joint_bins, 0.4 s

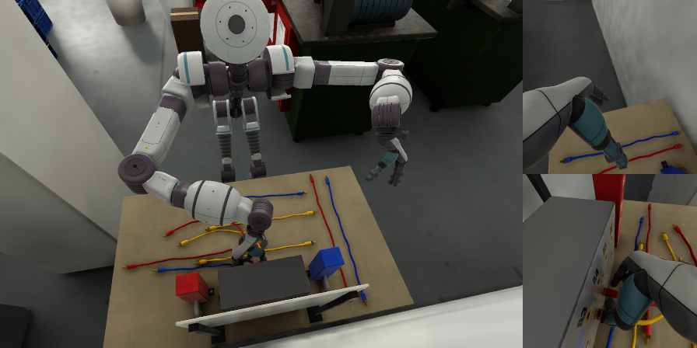R joints 116 28 -94 94 -121 94 -6, 837 -56 65, 46 30 -84, -5 -93 -36, 15, tips 24 33 133, 26 84 135, 9 54 93. L joints 122 82 -76 120 -108 94 -41, 662 472 281, 48 -37 -79, -1 -91 42, 119, tips 22 14 152, 30 -130 154, 6 -130 154. Torso joints 391. Base. Camera 1073 -98 1069, -54 13 -83, 19 98 3

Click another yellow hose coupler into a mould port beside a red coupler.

131 132 130 136 131 132 130 33 128 128 128 128 128 128 128 128 128 128 128 128 128 128 128 128 255 128 128 128 128 128 128 128 128 128 128 128 128 128
